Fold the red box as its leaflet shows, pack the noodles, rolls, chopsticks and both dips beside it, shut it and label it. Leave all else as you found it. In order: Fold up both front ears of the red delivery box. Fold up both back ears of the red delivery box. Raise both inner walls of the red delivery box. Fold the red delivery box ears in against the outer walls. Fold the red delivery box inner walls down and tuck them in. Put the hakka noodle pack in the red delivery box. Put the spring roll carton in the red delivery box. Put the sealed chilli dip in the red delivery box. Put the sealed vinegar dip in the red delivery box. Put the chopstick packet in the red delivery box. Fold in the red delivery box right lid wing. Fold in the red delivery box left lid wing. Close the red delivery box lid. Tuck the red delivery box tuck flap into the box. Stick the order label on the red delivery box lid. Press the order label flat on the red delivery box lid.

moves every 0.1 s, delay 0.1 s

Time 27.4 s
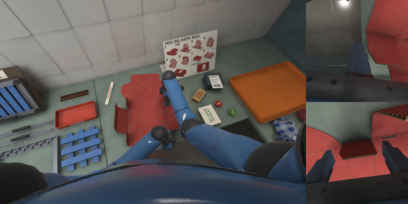C561 R519711371500600500508500400094e540642293 L525711296534594502492500600000e445653242 E495561

R501492485 L498489518508497501500
R501490486 L499486519511496501500
R501490483 L499486526513495501500
R501490481498500499482 L498488532514495501500
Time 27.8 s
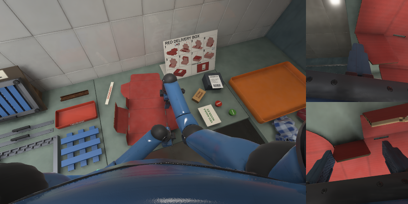C561 R520707366499600502507502400094e541645287 L525706305533593516487487598000e445653243 E495561

R501492482 L497493536515494501500
R502494483498500500466 L497500536515494501500
R502496483 L496506533514495502500
R502498481 L494510528513495503500
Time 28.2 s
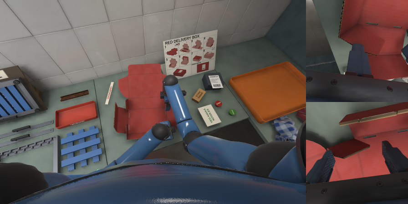C561 R520702360500600503507503400080e543648281 L524702319531587539480466592000e446653244 E495561

R502503477 L494513523511495502500
R502506475 L496515517508496502500
R502509476 L496514509
R502511479 L497513502
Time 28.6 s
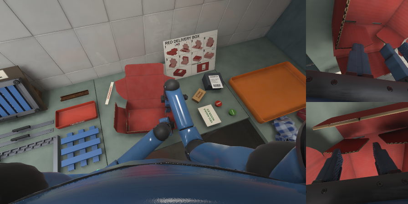C561 R521702351500600503507503400060e545651272 L523703329527580554475452584000e447653245 E495561

R501514483
R501516488 L497511497
R501513494
hold
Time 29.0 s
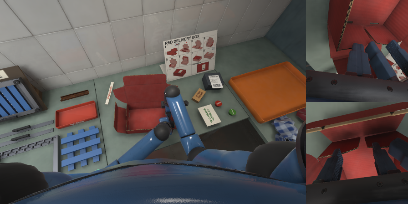C561 R521704345500600503507503400059e546652269 L523703330527579555475451583000e447653246 E495561

R501510500
hold
L497510498
L497501497
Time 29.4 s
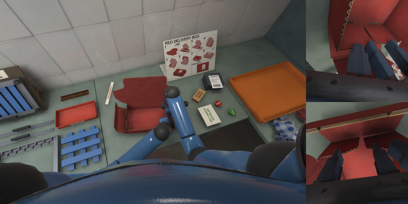C561 R521704345500600502507502400059e546652268 L523703330527579555475451583000e447653246 E495561

L495489495497499501500
L484471494495495498500
L469458495493489494500
L453466499488481488500
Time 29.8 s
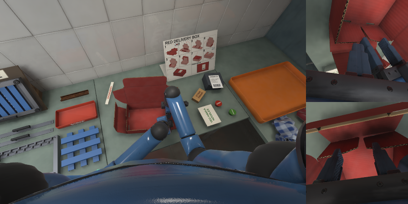C561 R521704345500600502507502400059e546652268 L515691326525582552466457584000e443653242 E495561

L442478504484474484500
L437483507483471483500
L436485507483470483540
L436488507484470483540
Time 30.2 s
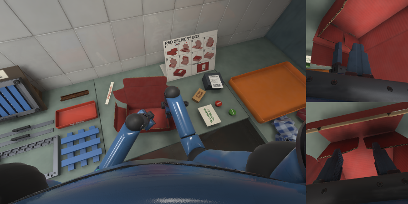C561 R521704345500600502507502400059e546652268 L489682328528586542427490568000e440653234 E495561

L436489508486470484540
L435492507487470486540
L434493507487469487540
L434495507488470487540
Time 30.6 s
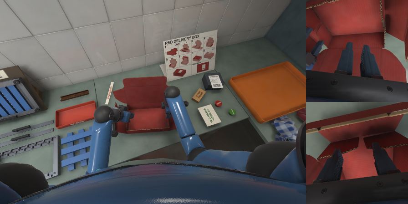C561 R521704345500600502507502400059e546652268 L460678330530587538406520528033e444653233 E495561

L435498507488472487540
L438508507489481487540
L441520508490490487500
L445531508492497485500
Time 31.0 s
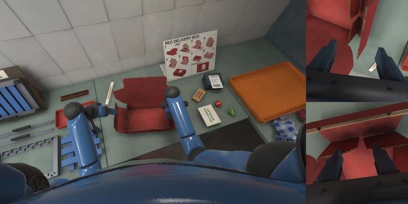C561 R521704345500600502507502400059e546652268 L433681332538586534409542495088e443653243 E495561

L453538507493502484500
L474541505493504483500
L493543504493505482500
L506539503494505484500
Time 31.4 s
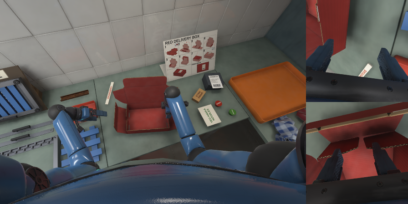C561 R521704345500600502507502400059e546652268 L421699333562575523424565495088e433651257 E495561

L520524503496503490500
L532512504498502495500
L537507504498502497500
L537506504498501497488
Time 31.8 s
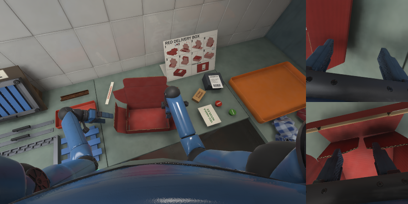C561 R521704345500600502507502400059e546652268 L433706335571568516432573495088e433651259 E495561

L536505504499501498500
L536502505499501498500
L536499504
L536496504500500501490
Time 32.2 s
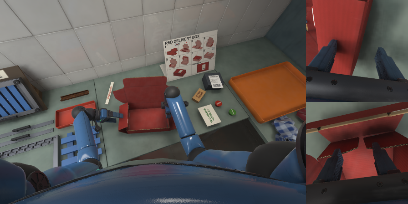C561 R521704345500600502507502400059e546652268 L449707336574566515434575495076e438652256 E495561

L535492504500500503500
L530494505500500509489
L519504507502497526500
L507513509505494541493
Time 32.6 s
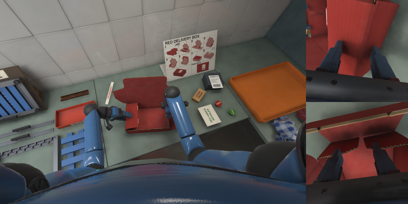C561 R521704345500600502507502400059e546652268 L461705337558580517420560494055e442653250 E495561

L501519510509495543500
L500524511511496541460
L493526511513497530460
L486527512515499516464
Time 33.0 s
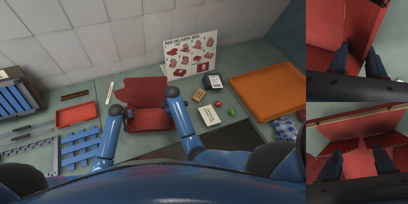C561 R521704345500600502507502400059e546652269 L459713341503594533400506492021e444653244 E495561

L488523508510500506500
L492518502503499503500
hold
hold
